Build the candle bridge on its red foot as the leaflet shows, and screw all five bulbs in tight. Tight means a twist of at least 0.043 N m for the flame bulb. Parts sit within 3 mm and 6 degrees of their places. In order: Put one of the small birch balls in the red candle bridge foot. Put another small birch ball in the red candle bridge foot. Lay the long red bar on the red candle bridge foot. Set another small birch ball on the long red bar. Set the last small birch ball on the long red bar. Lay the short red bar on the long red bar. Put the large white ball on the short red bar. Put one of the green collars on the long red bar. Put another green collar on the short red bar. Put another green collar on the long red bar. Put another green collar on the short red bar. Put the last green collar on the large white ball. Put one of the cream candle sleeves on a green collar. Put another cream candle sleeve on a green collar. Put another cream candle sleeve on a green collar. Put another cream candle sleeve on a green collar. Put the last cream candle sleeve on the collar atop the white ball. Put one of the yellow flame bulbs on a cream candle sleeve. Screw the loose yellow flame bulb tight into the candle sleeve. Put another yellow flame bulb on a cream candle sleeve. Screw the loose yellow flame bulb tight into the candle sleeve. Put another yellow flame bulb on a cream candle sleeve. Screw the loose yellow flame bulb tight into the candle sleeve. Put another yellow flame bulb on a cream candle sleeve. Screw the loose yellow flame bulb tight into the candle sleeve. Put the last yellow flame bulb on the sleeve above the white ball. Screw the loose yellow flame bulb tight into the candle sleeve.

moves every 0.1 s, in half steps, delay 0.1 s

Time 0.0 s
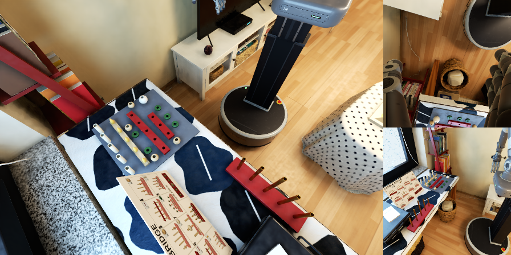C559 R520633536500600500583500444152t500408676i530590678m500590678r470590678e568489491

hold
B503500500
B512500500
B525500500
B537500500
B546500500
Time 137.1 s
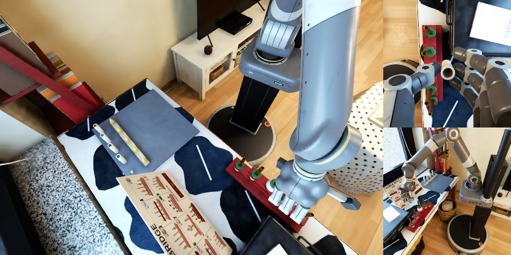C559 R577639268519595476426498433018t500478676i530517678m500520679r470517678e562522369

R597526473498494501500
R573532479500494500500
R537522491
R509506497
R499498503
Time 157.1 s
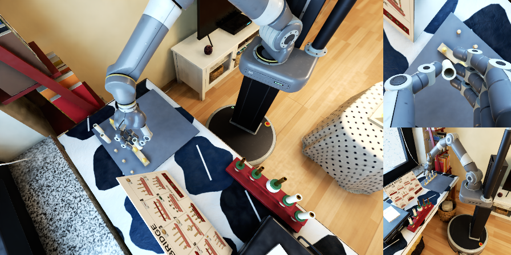C559 R445662330494595470401498513017t500480675i530518678m500521678r470517678e517537393

R614474479499468498500
R612476480501470497500
R614476479502470499500
R614476479502470499500
R614476479501470497500
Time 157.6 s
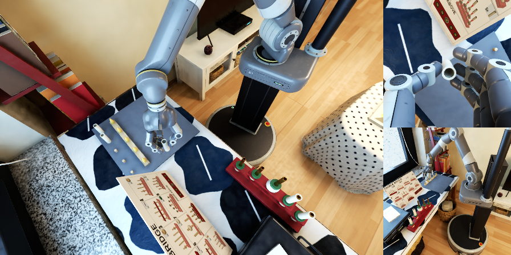C559 R480654324503595470402497481017t500480675i530518678m500521678r470517678e531525396

R611476478499470498500
R611476478499470498500
R614474479501470497500
R614474479501470497500
R613476477500470500500
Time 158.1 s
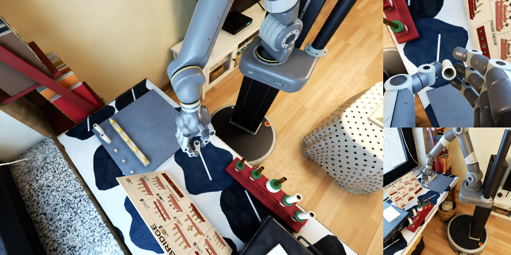C559 R508648319511595471410497457017t500480675i530518678m500521678r470517678e545516398

R612478480500470500500
R614480479499470498500
R611484478501470497500
R596498482501474497500e516496496
R574510486499478498500e500500494
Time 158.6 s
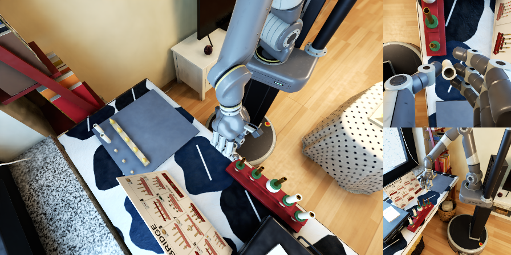C559 R538644313518595476425497434017t500480675i530518678m500521678r470517678e556512398

R538510494499488498500
R512504498
hold
hold
R515510499498500501500
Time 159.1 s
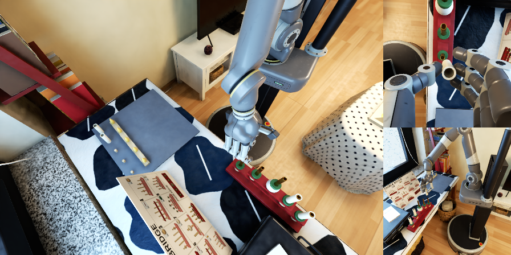C559 R544645313519595476428497430017t500480675i530518678m500521678r470517678e556512397

R528522500499498503500
R522522501
R506518500
R500520500
R500524500
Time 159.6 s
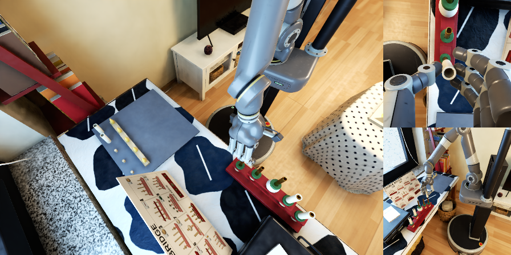C559 R548652313519595476429496429017t500480675i530518678m500521678r470517678e554513394

R500524500
R500528500
R500544500
R500560500
R500568500
